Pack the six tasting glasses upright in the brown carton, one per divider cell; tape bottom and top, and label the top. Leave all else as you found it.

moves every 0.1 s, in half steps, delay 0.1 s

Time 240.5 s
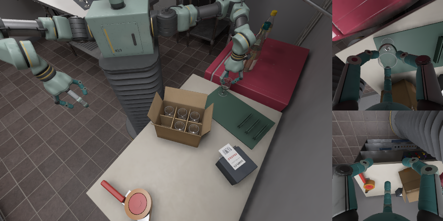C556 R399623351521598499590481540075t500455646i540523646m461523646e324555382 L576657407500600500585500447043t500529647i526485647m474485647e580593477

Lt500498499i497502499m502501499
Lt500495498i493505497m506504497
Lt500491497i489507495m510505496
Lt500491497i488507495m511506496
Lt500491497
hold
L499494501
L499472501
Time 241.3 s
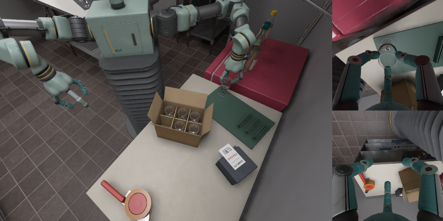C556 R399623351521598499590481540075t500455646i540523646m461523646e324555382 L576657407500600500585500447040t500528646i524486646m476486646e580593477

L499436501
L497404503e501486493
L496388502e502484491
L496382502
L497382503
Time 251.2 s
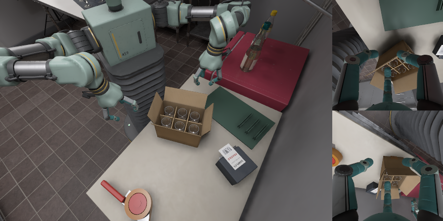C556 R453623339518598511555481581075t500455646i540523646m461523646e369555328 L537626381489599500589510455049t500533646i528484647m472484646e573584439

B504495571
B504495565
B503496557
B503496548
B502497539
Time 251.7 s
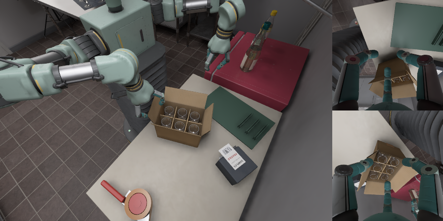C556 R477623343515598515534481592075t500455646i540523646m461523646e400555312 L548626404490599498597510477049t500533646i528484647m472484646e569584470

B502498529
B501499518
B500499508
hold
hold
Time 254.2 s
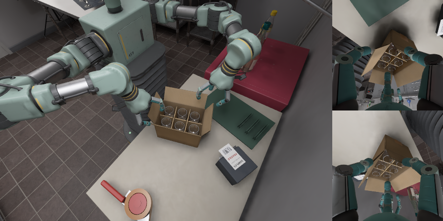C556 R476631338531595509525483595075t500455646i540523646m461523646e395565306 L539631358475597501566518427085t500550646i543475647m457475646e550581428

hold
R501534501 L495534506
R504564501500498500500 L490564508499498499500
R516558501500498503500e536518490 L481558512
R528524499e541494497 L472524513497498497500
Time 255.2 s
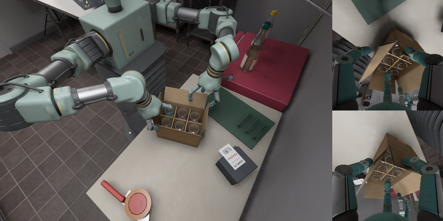C556 R485638336524597511526483595077t500455646i542522647m461523646e406565305 L530637361483599498568510427086t500552647i543475647m457475646e553587431

R556510489i496501500 L436512493
R555518490i494501500 L433520482t500497500
R553528489 L434528475
R548536489i491501500 L439538472502502504500t500496500
R541544491i490500499 L448546471500502503500
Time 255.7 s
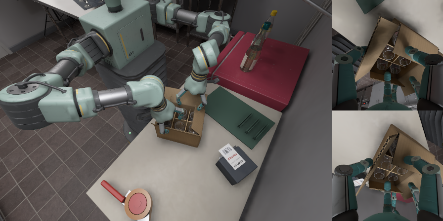C556 R496641334520597512526483595078t500455646i545523647m461523646e419564305 L518641359487599497569507428086t500552646i545474647m457475646e550590427

R531546493i489500499 L458552475497502492500
R522544496i490498499 L465552479493502481500i498501500
R513530498i491498500 L474542487493502478500
R503510500500502500500i494497500 L481528494495500485500i497501500
R494468497505500515500 L490518499i496501500
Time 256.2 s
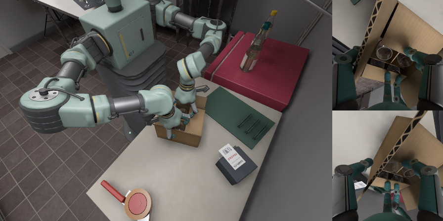C556 R501649332520597512526483595073t500455646i536524646m461523646e426569305 L511650354496600494568498427085t500549646i546474646m457475646e545595420

R487426496513500531500i499498500 L494510500500500497500
R487384494516498528500i504500500 L499508501t500500501
R485368484516498515500i506500500
R481382450516500503500 Lt500501501i496501501m499500501
R474412412515500498500 Lt500501500
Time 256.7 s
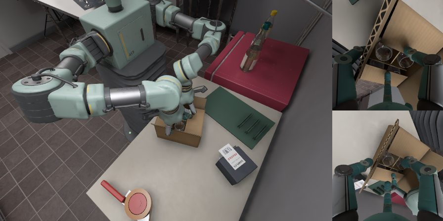C556 R499632330507598520528479593074t500455646i537522646m461523646e427562307 L510650354498600493568496427084t500549647i545474646m457475646e545595419

R472470382515500498500 Lt500501500
R475524375514500496500 Lt500501500i496502500
R488574409e505550486 Lt500501500
R502596453 Li495502500
R508578488 Lt500502500m498498501
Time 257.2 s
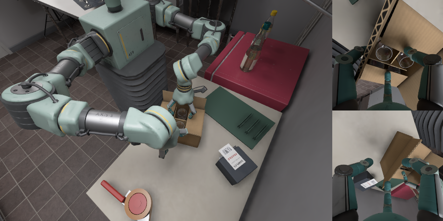C556 R495632309509595530528469591075t500455646i539522646m461523646e420565305 L510651354498600493568497427084t500549647i544475647m457475647e545595420

hold
R502512504 Lm498498500
hold
Li495502499
Lt500502500
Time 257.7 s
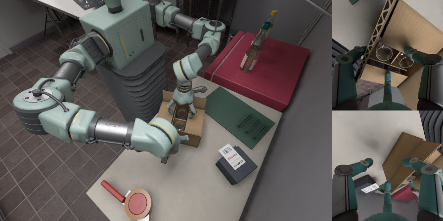C556 R496640308509595530528469591075t500455646i539522646m461523646e422569304 L510651354498600493568496427085t500550647i544475647m456475647e545595419

R504502520
R511510550
R516508574
R520494580 Li495502500
R519486571
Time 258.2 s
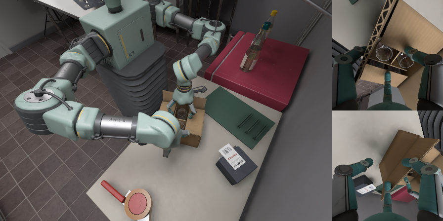C556 R498641316509595529528469591074t500455646i539522646m461523646e423569304 L510651354498600493568496427085t500551647i544475646m456475647e545595420

R517488567i500501501
R516498560i500502501
R516510557 Lt500501499
R514518553i501504500m500503500 L502500504489500503500
R512526549i501506500 L503492508467500510500m499499500
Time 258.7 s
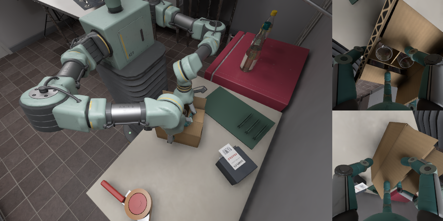C556 R501641328509595529528470591073t500455646i539519646m461520646e427568305 L510651354498600493568496427086t500551646i544474646m456475647e545595420

R512532543m500505501 L505482515441500517500t500499501i494502501
R510536539i501508501 L507474525423500522500t500499501
R507542534i501508501m500506501 L510470531415500525500
R504546525i501508501m499506501 L510470533412500526500i493503500m501501500
R501542517 L510476528427500521500i494503500
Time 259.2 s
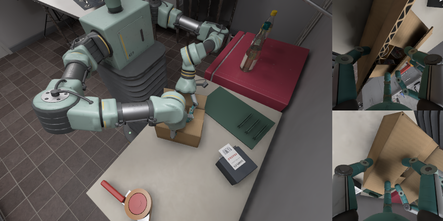C556 R504647335509595529528469591074t500455646i539523646m462523647e431571306 L511647356485586452570475433086t500551647i544474647m456474647e555610439

R499528510 L505484518455500514500
Ri501501500
Ri500497500m498502501 L499494501493500502500
Ri499496500 Li495503499
Rt500503500i498494500m503496500
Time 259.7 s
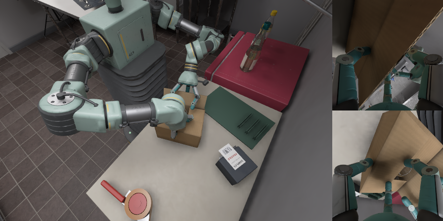C556 R504651336510595530528469591078t500454646i540527647m461526647e432574305 L511644358479570431573464441085t500551647i543474647m456474647e557625456

Rt500506500i494492499m508493499 Li495504499
Rt500508499i492492498m510492498 L499492504503500500500t500504500i499501500m496498500
Rt500507499i493494499m508493498 L494458519514500496500t500513500i508496500m489494500
Rt500506499i497497499m503496499 L486418539526500492500t500518500i518490500m482490500
Rt500504499i501499500m500498500 L472394564538500488500t500525500i527485499m479488500
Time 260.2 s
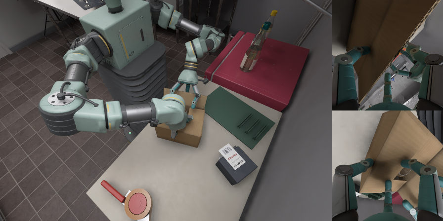C556 R504651336509595530528469591068t500456646i535522646m467521646e432574305 L511641360479572434572466440098t500559647i547473647m450471647e558624455

Rt500503500i502499501m498499501 L458398588547500486500m483490500
Rt500502500i503500501m497499501 L447426622552500485500t500510500i512493499m489494499
Rt500501500 L444462651552500485500t500506500i503498500
Ri504500501m496500501 L439516660549500485500t500504499
L435566643545500486500t500502499
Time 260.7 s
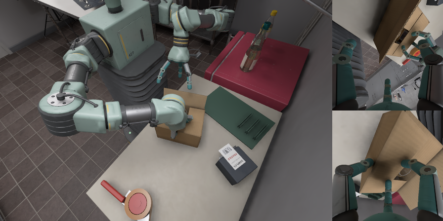C556 R504651336510595530528469591068t500455646i535523646m467522646e432574305 L502626382488591460570479431142t500582647i571459646m429459646e561595447

Rt500501500 L425616589535500491500t500499500
L421634528t500499500
Rm496501500 L432582476
Rt500501500i504501501 L452508449
Rm496500501 L469464436
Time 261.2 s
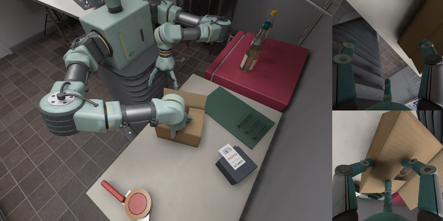C556 R504651336509595530528469591070t500455647i536523646m466522646e432574305 L488645394493597478569489428142t500582647i571459647m429459646e555600436

L476462437496500502500
L479480440490500502500
L480496439486502504500e480520474
L481512440483502504500t500502499e486534482
Re509500502 L481524440482502505500t500503499
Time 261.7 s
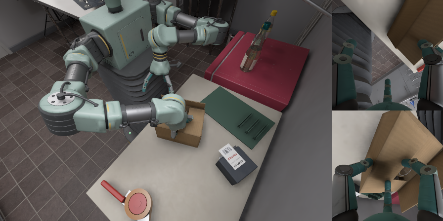C556 R504651336509595530528469591071t500455647i537523646m464521646e432574305 L483641380492596474569486429142t500580647i571459647m429459646e550597426

L483536444482502505500
L483544447482502505500t500503499
L486554455485502505500
L487554464486500504500
L492540479492500503500
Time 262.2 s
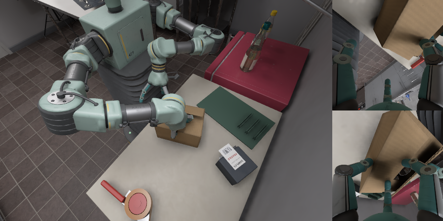C556 R504651336510595530528469591072t500455647i537523646m464521646e433573305 L480649369489592462570480431142t500583646i571459647m429459646e547606424

L495522490
Ri503500500 Lt500499501
hold
L500502503501502501500t500498501
hold
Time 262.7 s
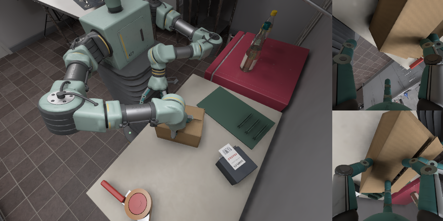C556 R504651336510595530528469591072t500455647i538523646m464521646e433573305 L479653366489590459570478432142t500584646i571459647m429459646e546611424

R500498503500500500500 Lt500497501
L499500504
hold
hold
R500498503 Lt500497501
hold
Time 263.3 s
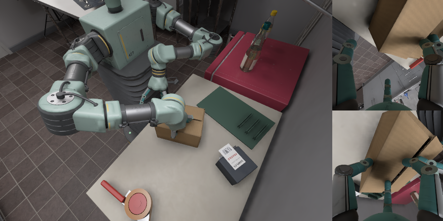C556 R504651336510595530528468591073t500454647i539523646m464521646e432573305 L479653366488590459570478432142t500583646i571459647m429459646e546612424

hold
hold
Lt500497502
Rt500501500i502501500m497501500 L497506500
Rt500495500i506504500m492504500 L495518490501500501500t500496502
Rt500488500i511506500m486507500 L494526486t500496501
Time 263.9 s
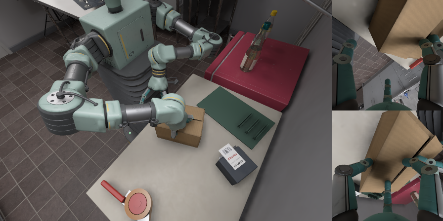C556 R504651336510595530528468591074t500454647i540523646m463522646e433573305 L479653366488590459570478432142t500583647i571459647m429459646e546612424

Rt500487500i512507501m486508501 L495530490
R494488489m490506500 L497526497
R484466467499500501500i505503500 L499522501
R466456442497502503500i505503500 L500520503
R445462423496504502500 L500518503t500493502
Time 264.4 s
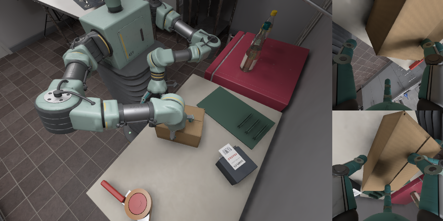C556 R503648334509595529528469591103t500440647i551530647m448530647e431572305 L478656364490589456570475433142t500585645i571459647m429459646e544614423

R424480417494508503500i501500500 Lt500492503
R411496417494510503500
R404508418493510505500 Lt500491504
R401514419490510505500 Lt500490504
R400514420490512505500e408524495 Lt500489505
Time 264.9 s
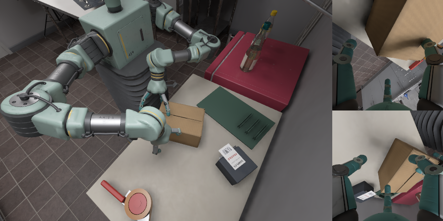C556 R486646316509596525534473590105t500440647i552530647m448530647e415571303 L478657364491589455570474433142t500585645i571459647m429459646e544614423

R400514420490512505500e408530497 Lt500489505
R401514421493512505500e411540500 Lt500488505
R403514420490512505500
R400516420490512505500 Lt500487504
R400514420490512505500e425532511
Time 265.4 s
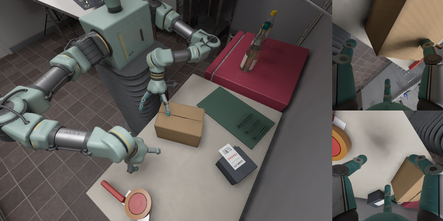C556 R465649299508598518542480588105t500440647i552530647m448530647e395577303 L478657364491589455570473434142t500584646i571459647m429459646e544614423

R401514421492512506500e428532513 Lt500487505
R401514421492512506500 Lt500487505
R401516421490510505500
R403518420492510503500 Lt500486504
R407530424492510503500
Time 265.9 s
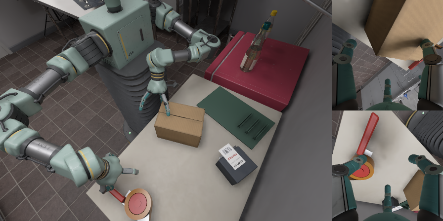C556 R444653282506599512550487586105t500440647i552530647m448530647e379584306 L478657364491589455570473434142t500583646i571459647m429459646e544614423

R414550431493510505500
R434576448493508505500 Lt500486505
R460600469
R481594488 Lt500485505
R496562499
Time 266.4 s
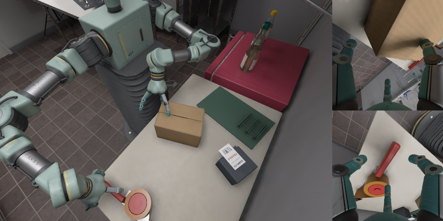C556 R430667271505600508555491583105t500440647i552530647m448530647e373589308 L478657364491589455570473434142t500583646i571459647m429459646e544614423

hold
Lt500485505
Lt500485505
hold
Lt500484505
hold
R500498500
R501498499
hold
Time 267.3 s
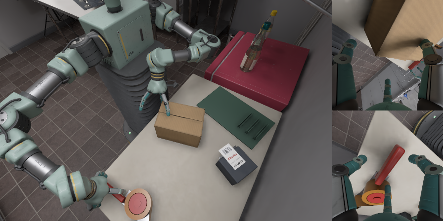C556 R429673270505600507555491583105t500440647i552530647m448530647e374591307 L478656364491589455570473434142t500583646i571459647m429459646e544614423

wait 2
Lt500483505
hold
Rt500511500
Rt500523500
Rt500522500
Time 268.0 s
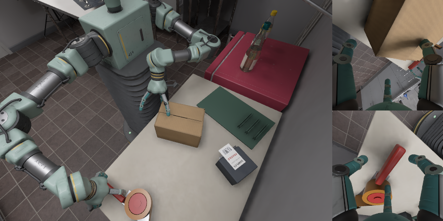C556 R430673270505600507555491583101t500446647i552530647m448530647e375591307 L479656363491589454570473434142t500582646i571459647m429459646e544614423

Rt500516500
hold
hold
hold
hold
hold
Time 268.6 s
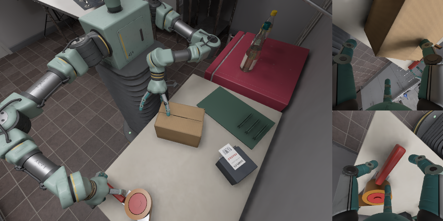C556 R430673270505600507555491583087t500466647i552530647m448530647e375591307 L479656363491589454570473434142t500582647i571459647m429459646e544614423

hold
R500514500
R500530500
R500542500
R500544497
R498536496 Lt500484505
R495528493
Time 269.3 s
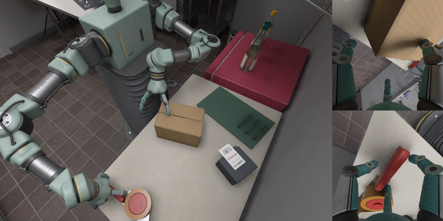C556 R430679270505600507555491583087t500466647i552530647m448530647e377592306 L479656363491589455570473434142t500582647i571459647m429459646e544614423

hold
R497506497
hold
hold
hold
Rt500509503i498499500m502498500
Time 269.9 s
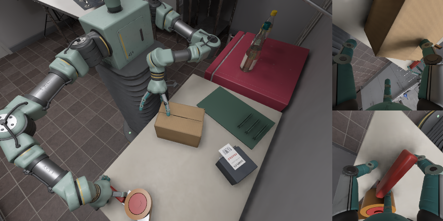C556 R429683268505600507555491583088t500466647i553530647m448531647e378593306 L479656363491589455570473434142t500582647i571459647m429459646e544614423

Rt500518497
Rt500526489
Rt500527486m503498500
Rt500524483m502499500
Rt500519485m501500500
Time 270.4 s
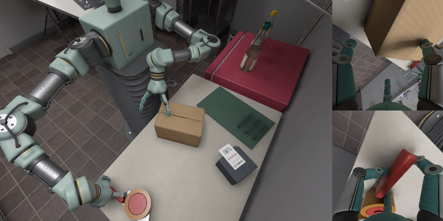C556 R429683268505600507555491583066t500495638i551530647m450529646e378593306 L479656363491589455570473434142t500582647i571459647m429459646e544614423

Rt500519481i499498500m500498501
Rt500519479i498493499m501495500
Rt500518479i497488500m501491501
Ri496483500m501486501
Ri494482501m503484501
Ri493482501m505483501
hold
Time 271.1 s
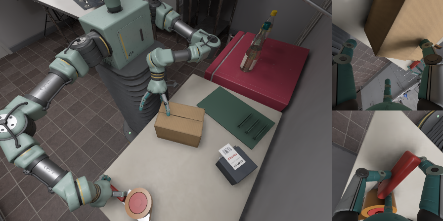C556 R429683268505600507555491583065t500501632i550533646m450532647e378593306 L479656363491589455570473434142t500582647i571459647m429459646e544614423

hold
R496452504
R493406507
R496370513501502499500
R502356521506504500500 Lt500485505
R522364536514508499500
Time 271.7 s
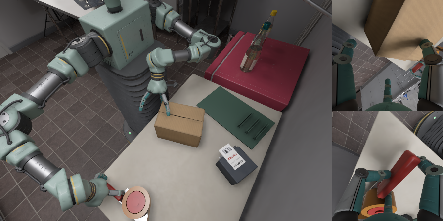C556 R428672269504600508555492583064t500501633i550532646m450531647e374591307 L479656363491589454570473434142t500582647i571459647m429459646e545614423

R542376552524514500500
R563392565531520501500
R573404574536524502500
R579412580538526502500e554464485
R579414580538526502500e556464486
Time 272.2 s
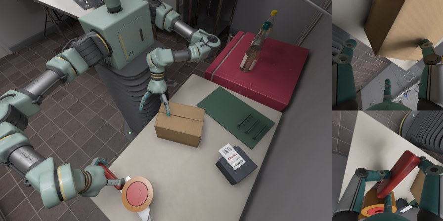C556 R437648280503597523564480574064t500501633i550532646m450531647e377585306 L479656364491589455570473434142t500582647i571459647m429459646e545614423

R579414580538526502500e553468489
R578414581538526502500e553474489
R578416581540526501500e549482490
R578416581540526501500e548482492
R576416580540526501500
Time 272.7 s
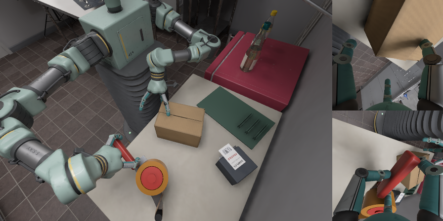C556 R453630297507587549578465552063t500500633i550532646m450531647e389579304 L479656363491589454570473434142t500582647i571459647m429459646e544614423

R576416580538526502500
R576416580538526502500 Lt500486504
R578416581538524502500
R578416581538524502500
R578416581538526502500
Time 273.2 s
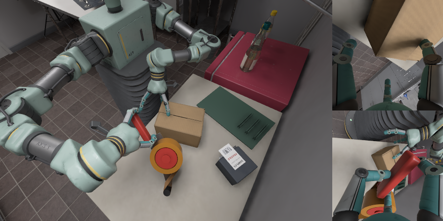C556 R470613314515570570586456525063t500500633i550532646m449530647e397576303 L479656363491589454570473434142t500582646i571459647m429459646e544614423

R576418583538526502500
R578418581538526502500
R583422575541526502500e537498498
R593426568543524504500e550496499
R607440549546522506500
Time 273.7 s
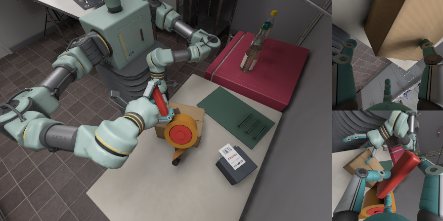C556 R487596331527549583590456496063t500500633i550532646m449530647e404576302 L478656363491589455570473434142t500583646i571459647m429459646e544614423

R620456528549518509500 Lt500485505
R632472506551512509500
R637484492551510509500
R638490488550508507500
R632496488547508508500
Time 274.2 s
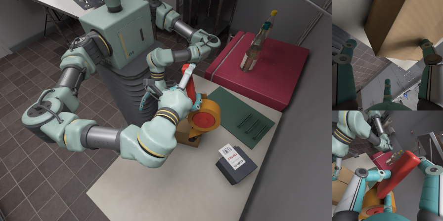C556 R513587336535519592591469472063t500500633i550532646m449530647e425579302 L478656364491589455570473434142t500583646i571459647m429459646e544614423

R610514500536506508500
R583532513524504506500
R548532516
hold
hold
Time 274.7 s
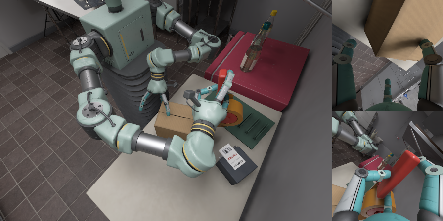C556 R535590336537498593591483463063t500500633i550532646m449530647e447589308 L479656364491589454570473434142t500582647i571459647m429459646e544614423

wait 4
R497496503
hold
hold
R497496503
hold
hold
R497534503498502496500
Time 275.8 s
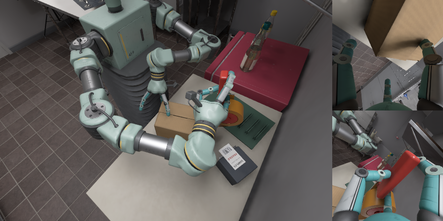C556 R535591336538498593591483462063t500500633i550532646m449530647e447589308 L479656364491589455570473434142t500583646i571459647m429459646e544614423

R497568506498504493500
R493578507
R488558508
R476528508
R465512512
